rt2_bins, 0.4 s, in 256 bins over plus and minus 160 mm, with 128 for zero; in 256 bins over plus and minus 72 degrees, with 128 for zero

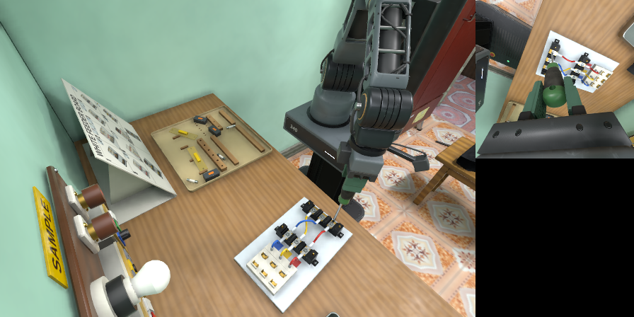R 364 291 1023, 1 4 -100, 77 64 4, 31. Base. Camera 796 447 1484, -41 -56 -72, -81 58 0

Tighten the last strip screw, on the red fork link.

0 127 128 128 128 128 56 196 128 128 128
